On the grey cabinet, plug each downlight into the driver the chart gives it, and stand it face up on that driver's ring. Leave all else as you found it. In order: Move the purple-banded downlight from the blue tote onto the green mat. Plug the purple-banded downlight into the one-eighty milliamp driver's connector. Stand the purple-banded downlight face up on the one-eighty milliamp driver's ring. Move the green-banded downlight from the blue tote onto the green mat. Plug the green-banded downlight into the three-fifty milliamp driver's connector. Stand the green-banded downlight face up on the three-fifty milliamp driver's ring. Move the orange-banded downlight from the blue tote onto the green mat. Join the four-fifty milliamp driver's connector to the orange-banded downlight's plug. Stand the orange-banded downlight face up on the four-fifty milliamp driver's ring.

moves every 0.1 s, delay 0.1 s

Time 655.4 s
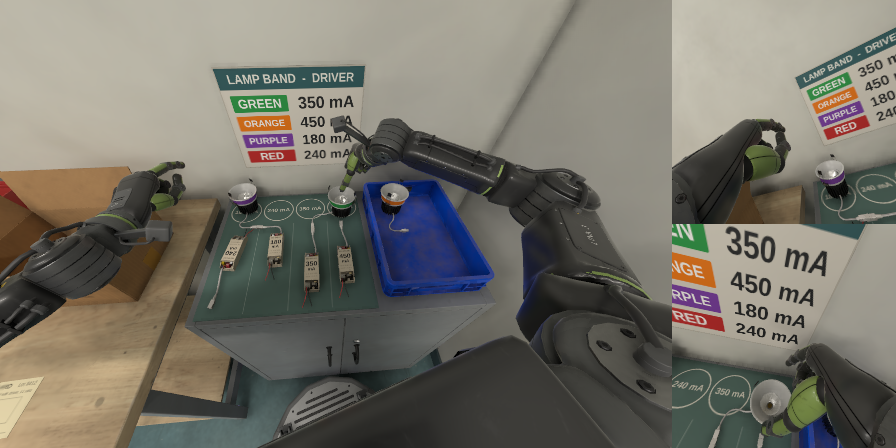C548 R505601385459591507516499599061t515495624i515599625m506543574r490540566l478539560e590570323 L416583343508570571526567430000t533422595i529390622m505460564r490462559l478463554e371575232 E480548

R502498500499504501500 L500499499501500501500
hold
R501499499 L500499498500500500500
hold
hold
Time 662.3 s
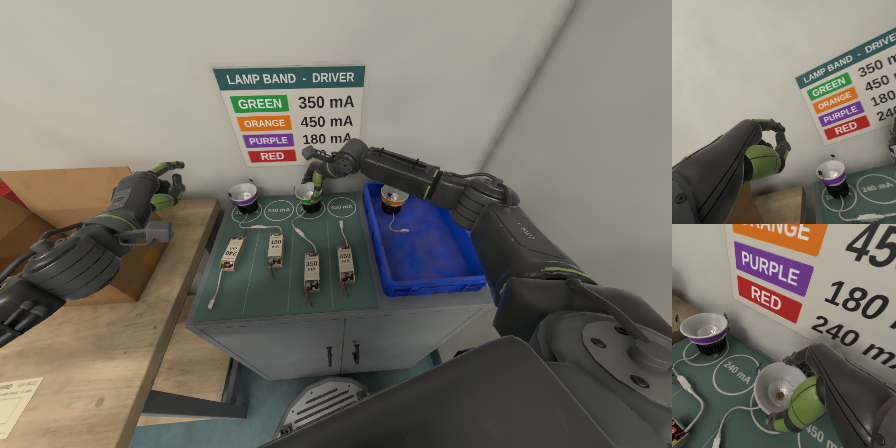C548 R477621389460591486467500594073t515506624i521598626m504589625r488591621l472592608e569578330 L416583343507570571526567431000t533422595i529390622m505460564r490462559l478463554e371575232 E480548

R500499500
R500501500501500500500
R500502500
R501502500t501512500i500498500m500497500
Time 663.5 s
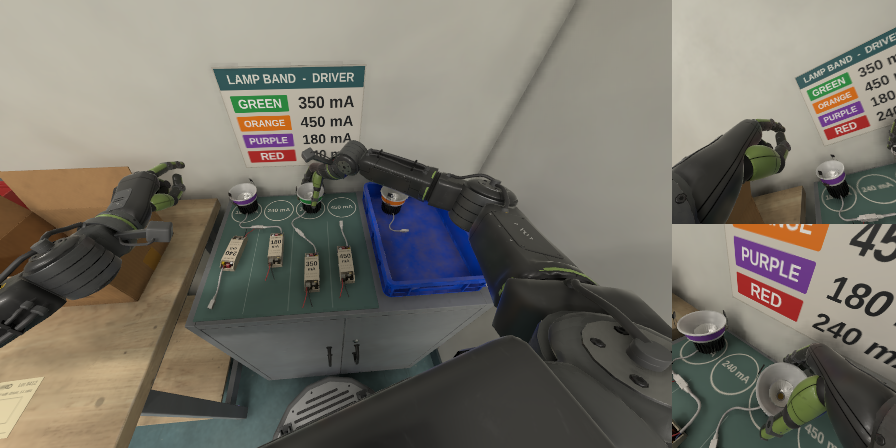C548 R477623390461591487467499594096t515489623i521604625m504603626r488604622l472602604e568579330 L416583343507570571526567431000t533422595i529390622m505460564r490462559l478463554e371575232 E480548

R501495499t500501501i500502500
R501492499e500493502
R501486499i500498501
R502480499i500498501
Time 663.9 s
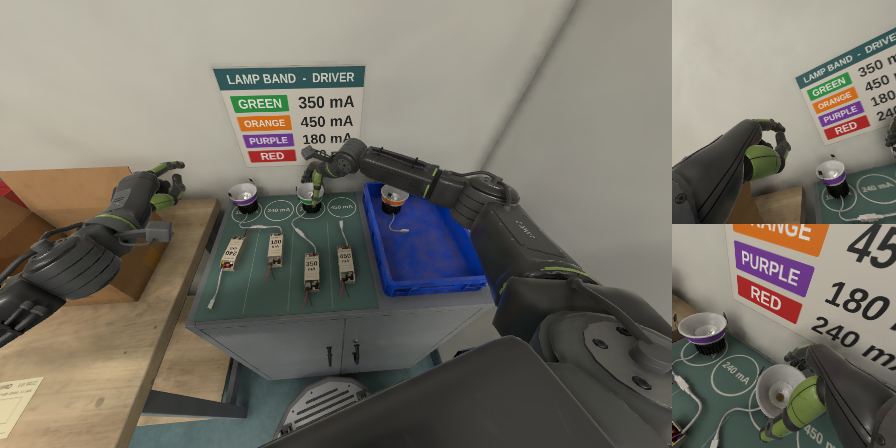C548 R477620390461591487467499594096t515490624i521605624m504603626r488604622l472603603e568576331 L416583343507570571526567431000t533422595i529390622m505460564r490462559l478463554e371575232 E480548

R504474500
R505469501
R506468501
R506471500
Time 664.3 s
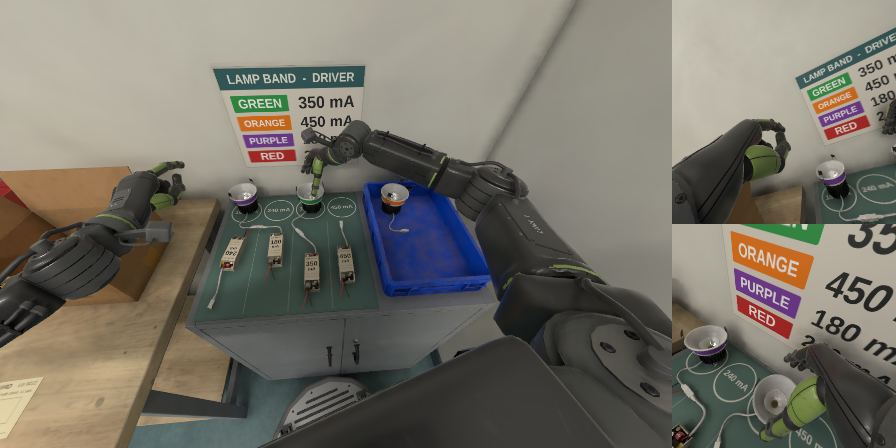C548 R478608391461591487467499594096t515490624i521603625m504603626r488604622l472603603e570571332 L416583343507570571526567431000t533422595i529390622m505460564r490462559l478463554e371575232 E480548

R504478500
R503485500
R502492499
hold
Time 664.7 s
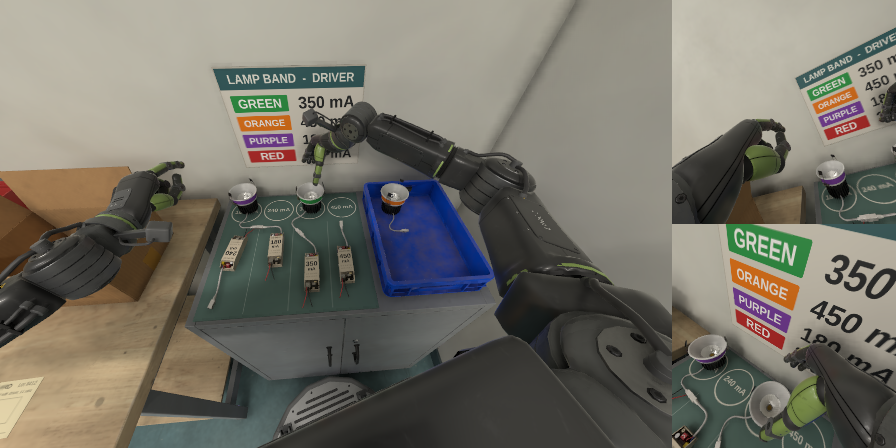C548 R480601391461591487466499594096t515490624i521603625m504603626r488604622l472603603e570569332 L416583343507570571526567431000t533422595i529390622m505460564r490462559l478463554e371575232 E480548

hold
hold
Re501495500
Re501489501
Re502485501
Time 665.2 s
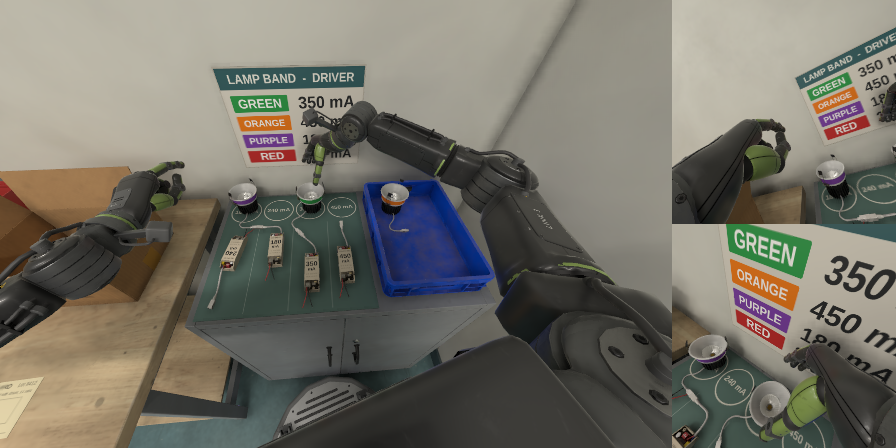C548 R479601391461591487467499594096t515490624i521603625m504603626r488604622l472603603e571566332 L416583343507570571526567431000t533422595i529390622m505460564r490462559l478463554e371575232 E480548

Re500484502
hold
hold
R501499499
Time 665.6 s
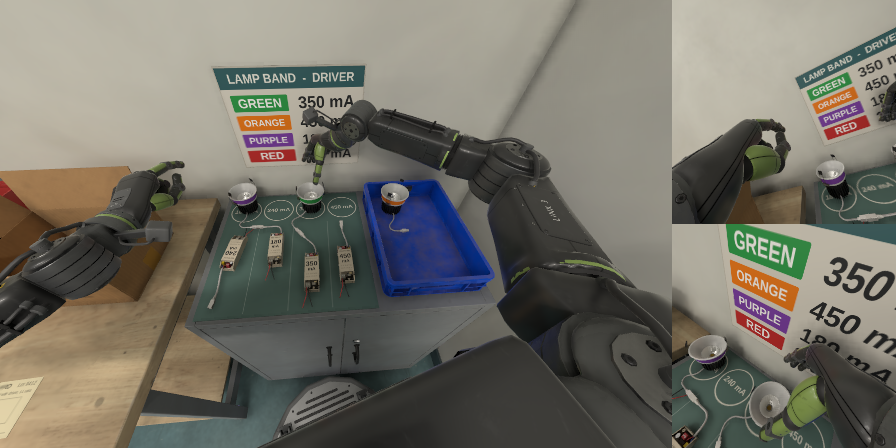C548 R480601391461591487467499594096t515490624i521603625m504603626r488604622l472603603e572562332 L416583343507570571526567431000t533422595i529390622m505460564r490462559l478463554e371575232 E480548

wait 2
R501496496
R501493493
R502491491e504494499
R502490490e504494499
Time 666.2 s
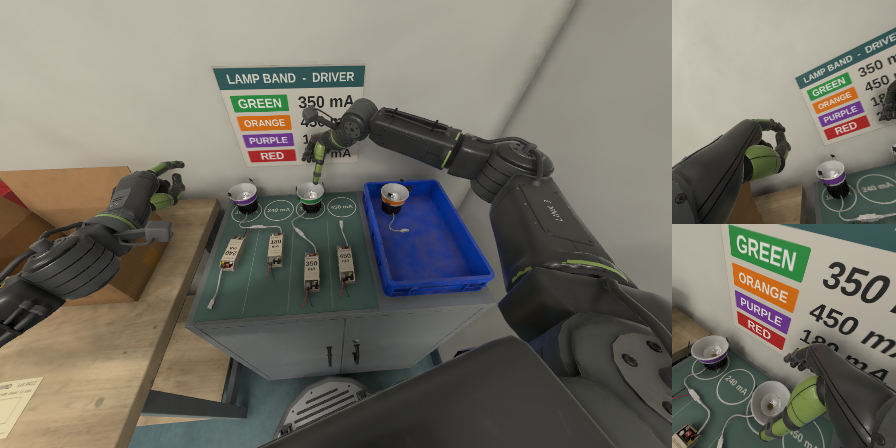C548 R480599389461591487467499594096t515490624i521603625m504603626r488604622l472603603e573561332 L416583343507570571526567431000t533422595i529390622m505460564r490462559l478463554e371575232 E480548

R502490491e503495499
R501492492
R501495495
hold
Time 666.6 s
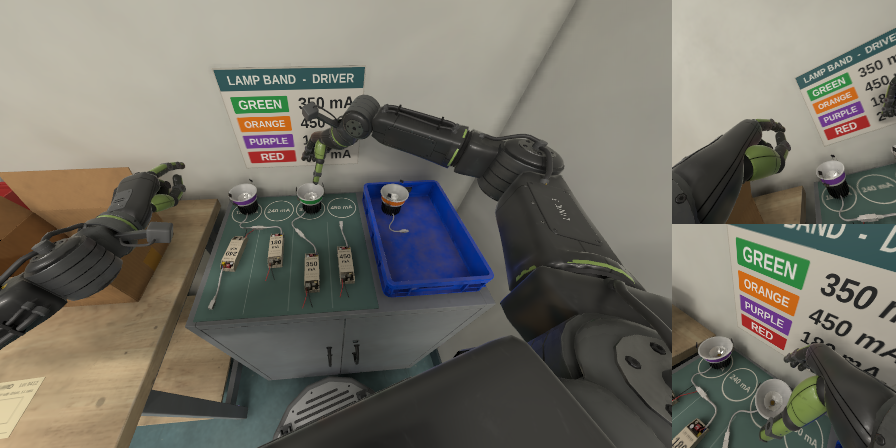C548 R480597386461591487467499594096t515490624i521603625m504603626r488604622l472603603e575560332 L416583343507570571526567431000t533422595i529390622m505460564r490462559l478463554e371576232 E480548

hold
B499500499
B495500489
B487501472
B478502455
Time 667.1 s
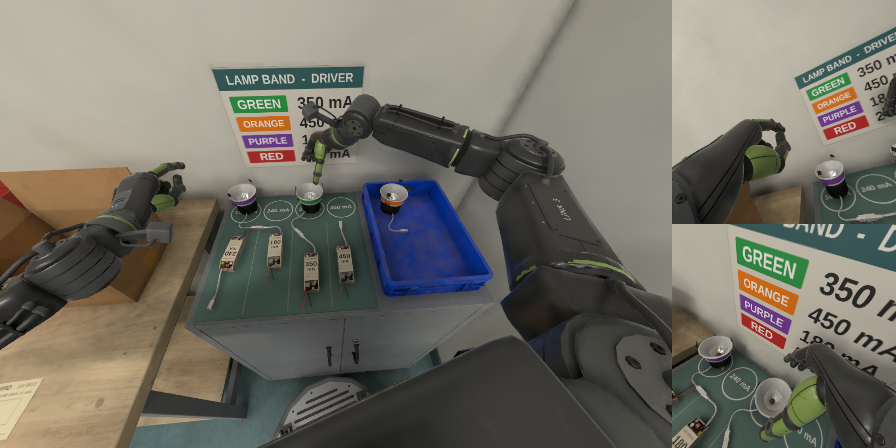C548 R480597386461591487466500594096t515490624i521603625m504603626r488604622l472603603e577560329 L416584343508570571526567431000t533422595i529390622m505460564r490462559l478463554e372576232 E480548

B473503446
B472503445
B476502452
B483501466
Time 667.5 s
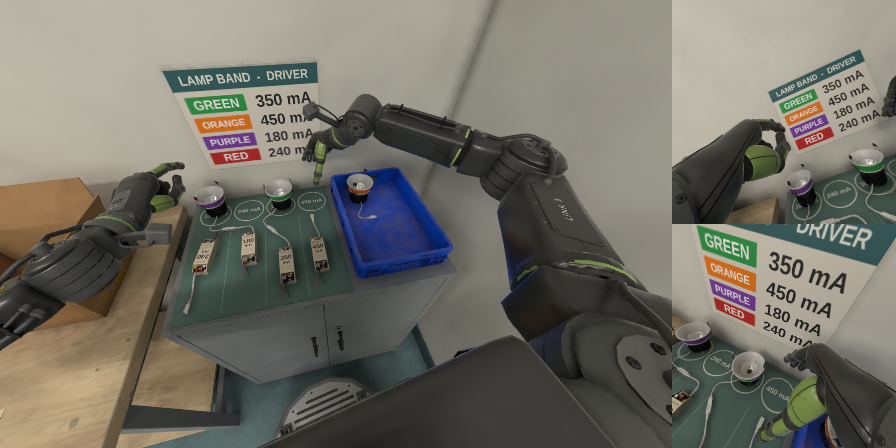C548 R480596386460591487467499594096t515490624i521603625m504603626r488604622l472603603e576560330 L416583342507570571526568431000t533422595i529390622m505460564r490462559l478463554e371576233 E480548

B493501485
R497502503500500500500
R497500502
hold
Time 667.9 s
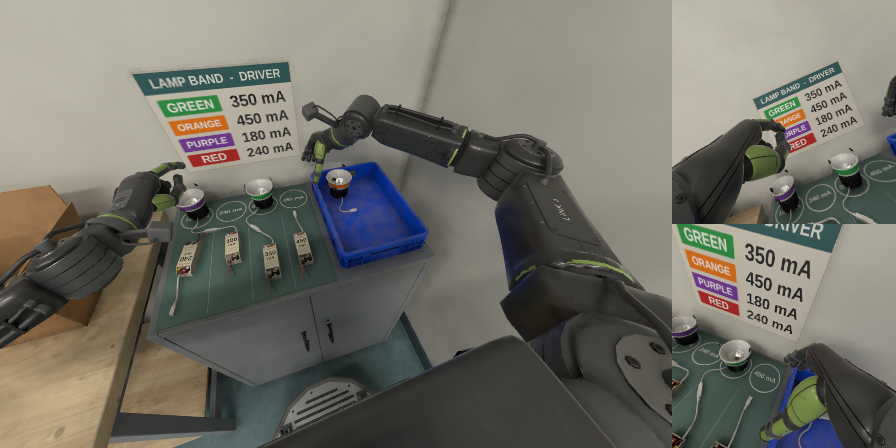C548 R480597387460591487467499594096t515490624i521603625m504603626r488604622l472603603e574560332 L416584343507570571526567431000t533422595i529390622m505460564r490462559l478463554e371576232 E480548

hold
hold
hold
hold
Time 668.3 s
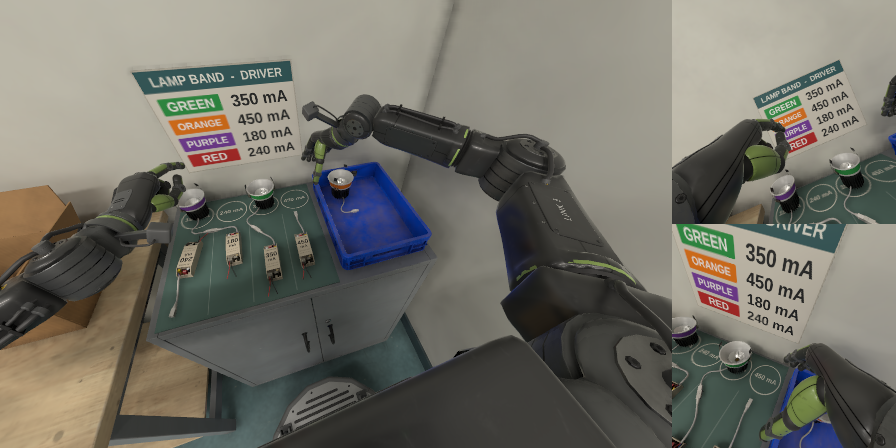C548 R480596386460591487467499594096t515490624i521603625m504603626r488604622l472603603e575560332 L416583343507570571526567431000t533422595i529390622m505460564r490462559l478463554e371576232 E480548

hold
hold
R502497500501498499500 L496498497501499500500
R503496500503496498500 L490497494502498500500
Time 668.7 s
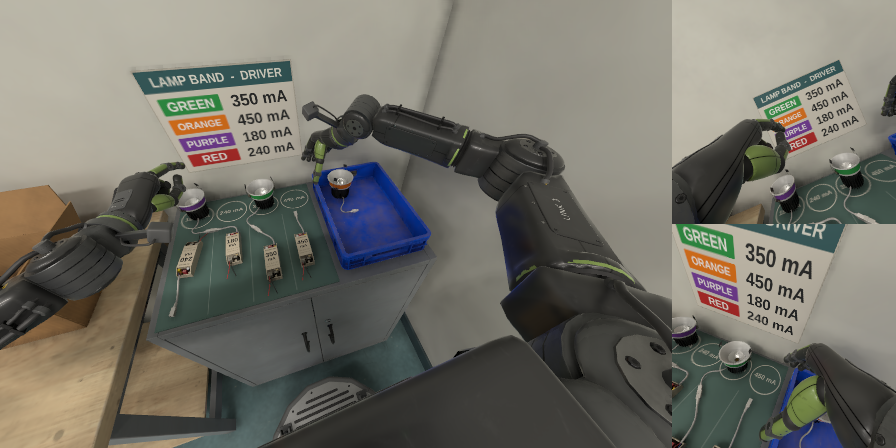C548 R480597386461591487466499594096t515490624i521603625m504603626r488604622l472603603e575560331 L416583343507570571526567431000t533422595i529390622m505460564r490462559l478463554e371576231 E480548

R505496502504493497500 L480498490502497500500
R506498503505491496500 L473499488503496499500
R508499505507488495500 L470500488504496499500
R509500507509486494500 L472501489504496499500
